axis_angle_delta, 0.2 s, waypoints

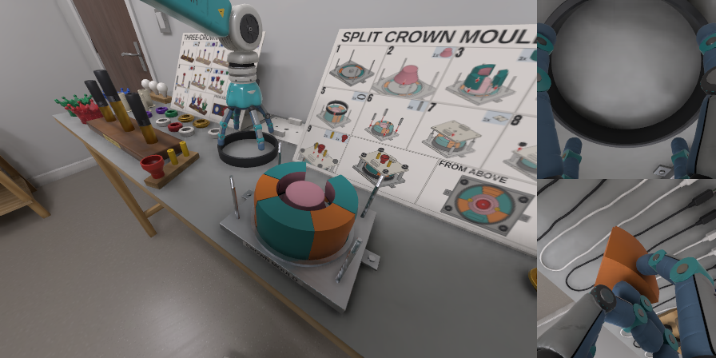R 255 -460 165, -1 -1 -100, -22 -98 1, 0, tips 0 22 82, 20 0 124, 0 -5 106, -21 0 124. L 585 160 49, 0 0 -100, 68 -73 0, 126, tips 0 73 123, 73 0 123, 0 -73 123, -73 0 123. Base. Head 11 38. Camera 161 17 250, 77 16 -62, 20 -98 0

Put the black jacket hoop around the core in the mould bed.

right position: 5.4 8.8 -0.1; rotation: 0.33 -0.56 -0.76 0.6; thumb: 0.0 0.1 0.2; index: -0.6 0.0 -0.2; middle: 0.0 -0.6 -0.5; ring: 0.7 0.0 -0.3
left position: 0.0 0.0 0.0; rotation: -0.22 -0.24 -0.94 0.6; gripper: 12.5; thumb: 0.0 0.0 0.0; index: 0.0 0.0 0.0; middle: 0.0 0.0 0.0; ring: 0.0 0.0 0.0
base: 0.1 0.0 0.0
head: -0.4 -0.1
